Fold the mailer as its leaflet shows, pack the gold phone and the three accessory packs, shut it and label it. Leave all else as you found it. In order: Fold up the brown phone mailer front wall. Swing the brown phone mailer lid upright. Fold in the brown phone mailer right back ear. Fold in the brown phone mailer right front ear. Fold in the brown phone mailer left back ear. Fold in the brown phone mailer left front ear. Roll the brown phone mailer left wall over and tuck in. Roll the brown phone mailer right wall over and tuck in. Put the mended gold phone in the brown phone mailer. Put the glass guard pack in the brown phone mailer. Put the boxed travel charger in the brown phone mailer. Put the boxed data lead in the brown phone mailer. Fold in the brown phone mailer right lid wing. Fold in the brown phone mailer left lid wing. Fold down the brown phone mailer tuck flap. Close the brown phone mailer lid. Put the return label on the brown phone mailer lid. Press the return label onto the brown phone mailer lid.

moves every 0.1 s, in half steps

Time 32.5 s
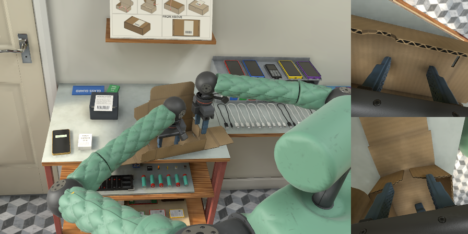C538 R544753553500600498534498406056e667695531 L511769541495599513406500466062e433737440

R499524501504500501500
hold
hold
L499494501500498500497
L499466504504498498478
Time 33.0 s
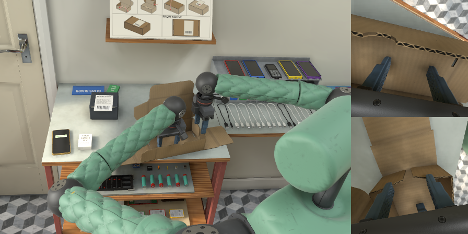C538 R543753554500600500534500406055e667695531 L511768542495599513406500466061e433737440

L498428517518500498500
L497398530532502497463e483468501
L496382543544502494500e481468497
L497382551546502493481e484474497
L494398554541500494500e492480500
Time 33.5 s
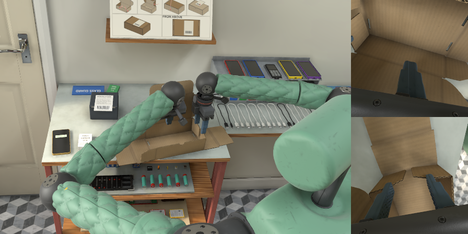C538 R543753554500600500534500406056e668695531 L511745550500592540406513469000e429730439

L489418560534500496500
L482448565520500496500
L478474563
L485490540
L493496510
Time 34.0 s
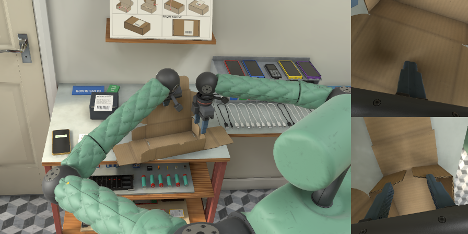C538 R543753554500600501534501406057e668694531 L507733565502585553406520471000e430726443

L489502468501500501500
L474510433501502499500
L453524412498504487500e443528414
L436540404494508473500e435536387
L425556407491512462500e435546366
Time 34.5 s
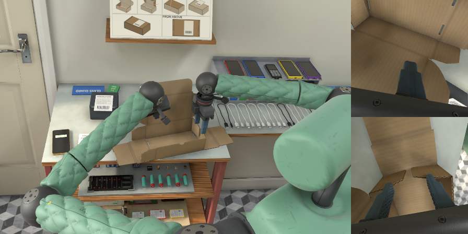C538 R543753554500600500534500406056e668695531 L496739547514585551408531474000e419731426

L419564413491514457500e444546360
L412568436498512455500
L405572462506510454500
L406570496514508458500
R503524497 L413562524515506465500
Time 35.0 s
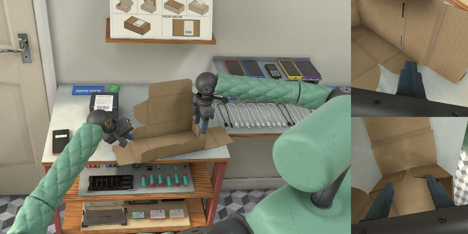C538 R543753554500600500534500406056e668695531 L472757537550570551425564485000e409742392

L438540557510504480500
L464522578505500491500
L508506575
L540502545
L558496496500500503500
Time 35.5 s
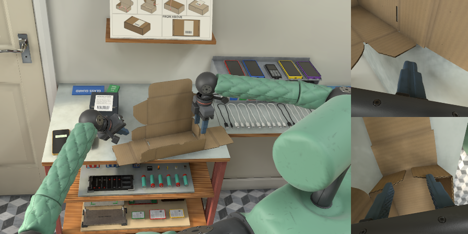C538 R543753554500600500534500406056e668695531 L469762551555565553429570488000e415748400

L561492453502498504500
L571490437505494515500
L585490448506490527500
L595494481503488532500
L598496514500490533500e531500576
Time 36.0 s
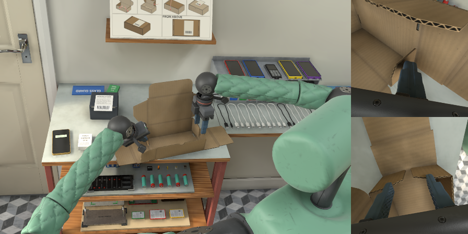C538 R543753554500600500534500406056e668695531 L491760541538572558418555484000e414748397

L580498546498494523500e541502591
L557500557499496513500e544504586
L526502540
L508498510
L484490470501502496500
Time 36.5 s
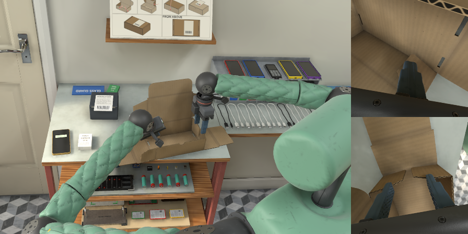C538 R543753554500600500534500406056e667695531 L500761550530575559414548482000e421749412

L467480435501502493500
L446470408501502493500
L433466396500502494500
L417482398
L411502408496502499500
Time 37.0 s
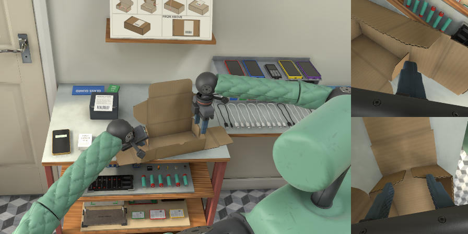C538 R543753554500600500534500406056e668695531 L483755526534574558416552483000e408743388

L436514415479502505500
L479516419461504513500e480460492
L517512434451504518500e495468544
L540512456454504515500
L555512493468504509500
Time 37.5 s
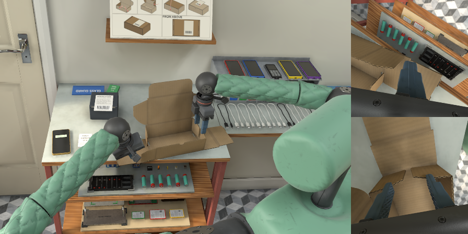C538 R543753554500600500534500406056e668695531 L482759509527591531411536471000e403734385

L555510531483502504500
L539502570487502499500
L530496592483504495500
L548492590480504492500
L577494570480504492500
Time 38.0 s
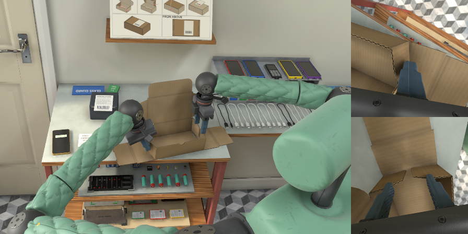C538 R543753554500600500534500406055e667695531 L494760528531594515412534469000e414738410

L591496534484504494500
L581498506488502495500
L552498493
L517496496
L473484506504500501500e490486499
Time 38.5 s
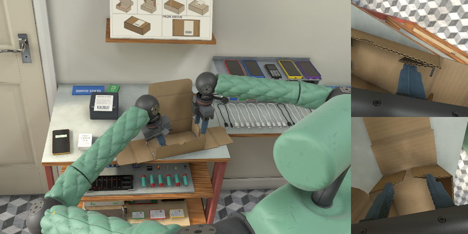C538 R543753554500600500534500406056e668695531 L507760530534594508412534467000e423740423

L443470513509498502500
L413462507507498504500
L394464495505500507500
L382478482499506516500
L378496471491514527500
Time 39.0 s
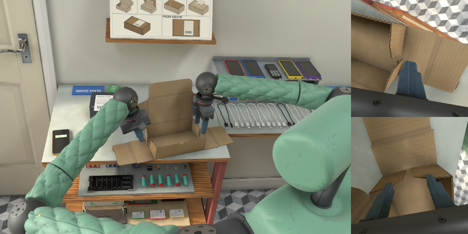C538 R543753554500600500534500406056e668695531 L482753529526596511409528471000e414733415

L381508468489518536500
L387512467486518539500e474454481
L401510469489516536500
L420508476490512529500
L458504486495506517500
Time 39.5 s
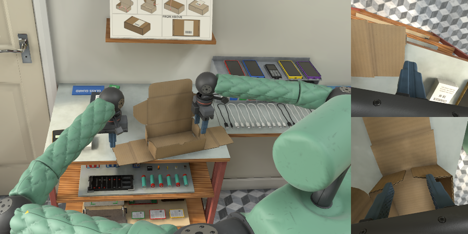C538 R543753554500600500534500406056e668695531 L456756522498600500402498482000e407722409

L483500495
hold
hold
R503524497497500500496 L507530501
L509560502
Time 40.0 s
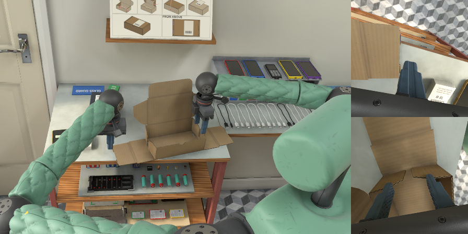C538 R543753554500600500534500406056e668695531 L455760522497600500402497482000e406722408

L509566502
R501522499497500500497 L507548501500502500500
L510526501
L511512502500500500500
L513502504
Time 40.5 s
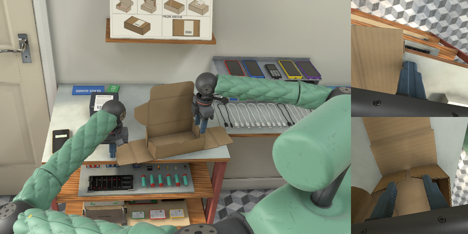C538 R543754554500600500534500406045e668695531 L457770523497600499402497483000e408727408

L513498504
hold
L510498504503500500500
L509496502516502501500
L509494502530502503500
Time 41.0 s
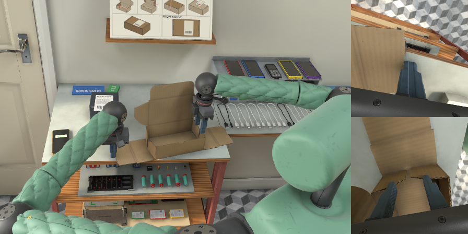C538 R543754554500600500534500406045e668695531 L457769523495600506402496483000e408728407

L509492502538502505500e484504455
L509490502540502507500
R503522497 L510488501538504505500
L510488501536500505500
L510488501529490504500
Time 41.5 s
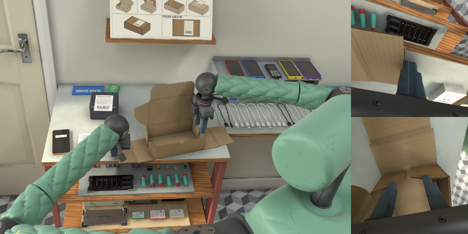C538 R543754554500600500534500406045e668695531 L458768524489592537402496481000e403728394

L508488500518478501500
L510488498510470498500
L510486498504466496500
L513476501502472489500
L516466501500484479500
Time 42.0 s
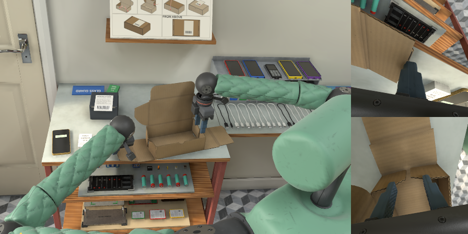C538 R543754554500600500534500406045e668695531 L459764523483590539410502457000e405731394

L519462503496498472500
L522460506491508468510
L523464507486514468506
L523468510482514470508e507492534
L526472510477516471500
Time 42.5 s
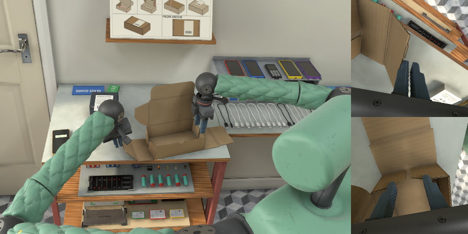C538 R543754554500600500534500406045e668695531 L464755525510595528410521462006e405729397

L526472510477516474510
L533466511476514476500
L542462516478512480522
L558456520485508492500
L572456525492504503528
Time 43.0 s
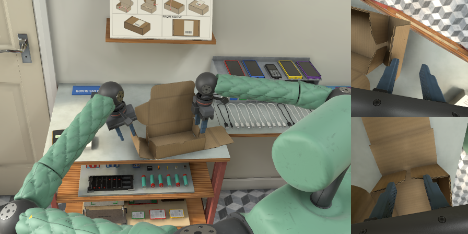C538 R543753554500600500534500406047e668695531 L474747529526596509410528467046e410728410

L582468529496500507500
L579486526500500503511
L562506521505500488500
L546522515510500474497
L536534511511500470500
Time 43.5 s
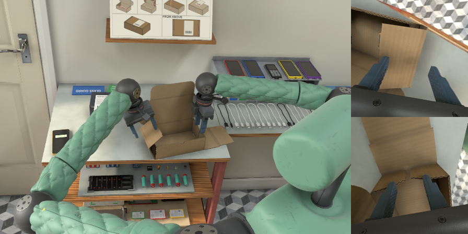C538 R543754554500600500534500406045e667695531 L490747534534593513413537468064e416731420

L536536511510500471500e515548484
L526524507506500481500
hold
hold
hold
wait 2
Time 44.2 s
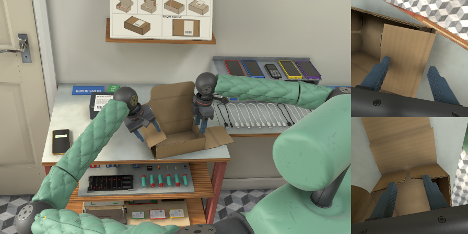C538 R543754554500600500534500406045e668695531 L494751536544588516417547470065e418738417

L519510506496500510490
L533522511494500519489
L533530511490502529500
L517534505489500533492
L504538498489500530500
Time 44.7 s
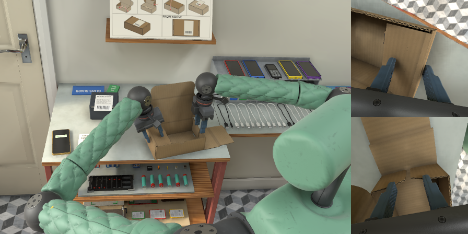C538 R543754554500600499534500406045e668695531 L498756538528595510410530468046e422735426

L498548496490500526488
L493546496491500524500
L496540496490500526490
L493524496490500523489
L494510497492502517490
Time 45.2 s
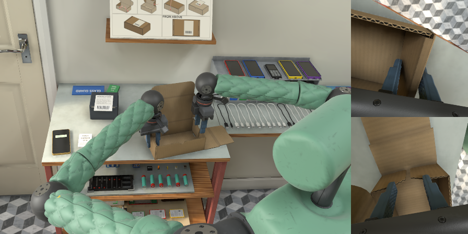C538 R543754554500600500534500406045e668695531 L496765537504600502406505466027e425732433

L488506495496502510490
L485502492499500504490
L485502492500500503490
L487502494499500504490
L490504496499500504490
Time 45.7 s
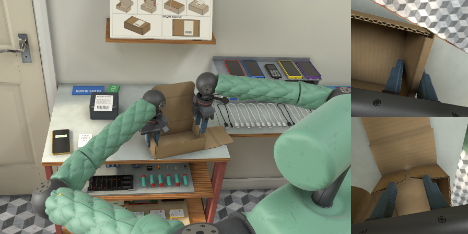C538 R543754554499600499534500406045e668695531 L495764536502600501406502466020e425731433

L493504496499500504490
L493504496499500504491
L494504497499502504492
L494504497499502504492
hold
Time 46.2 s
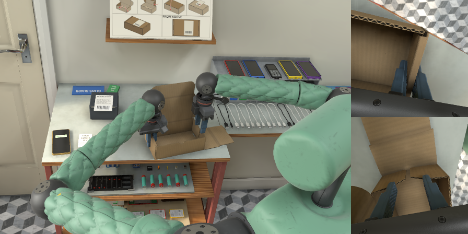C538 R543754554500600499534500406045e668695531 L494764536501600500406501466009e424731433

hold
L499504499500500500500
L499510499500500500497
L500520497500500500504
L500530497
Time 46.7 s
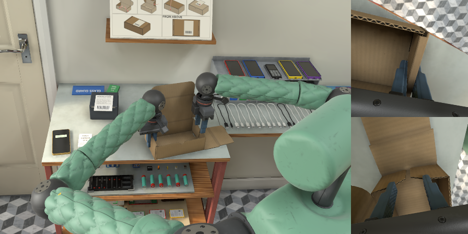C538 R543754554500600500534500406045e668695531 L494765536500600500406500466009e424731433

L501536499
L501534499
hold
hold
L500514497
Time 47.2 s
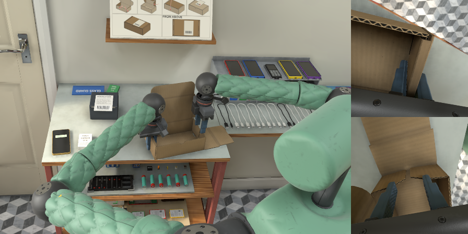C538 R543754554500600499534500406045e667695531 L494768536500600500406500466010e425732432

hold
hold
R501498499
R504476498499504499496e499488501
R520466505499522499500
R540464512500544500488
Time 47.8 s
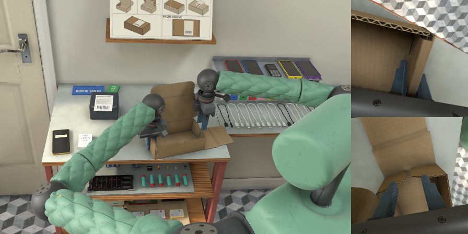C538 R545751555500600499528498404041e669693531 L494769536500600500406500466010e425732432

R555476514500558500500
R559486516499562501493
R559494516497566503500e545504486
R560500514494566503493e546506485
R559504510492564506500e551514482 Le503502503
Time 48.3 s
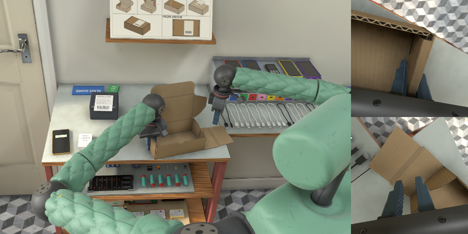C538 R561748559497600496468496406021e683692527 L494769536500600500406500466009e425732432

R558512507489564509493e556520477
R557516503486562512500
R558520501485564513495
R557520500484562515500
R558520499484562515492
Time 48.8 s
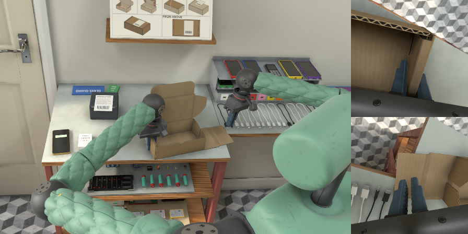C538 R575752560483598490427481435008e701697518 L494769536500600500406500466009e424732432

R554520497485560513500
R550516499486556512500e558512463
R531510498492536509500
R511502499
hold
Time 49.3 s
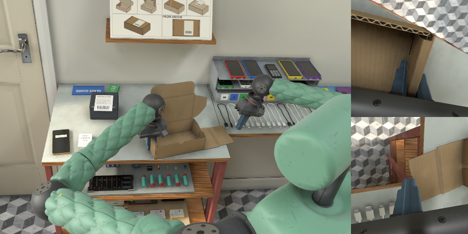C538 R585756561470595490410469468000e714699510 L494769536500600500406500466009e424732432

hold
R499532499495498514500
R499564499490498529500
R497582497487500532500
R486568495490500526500
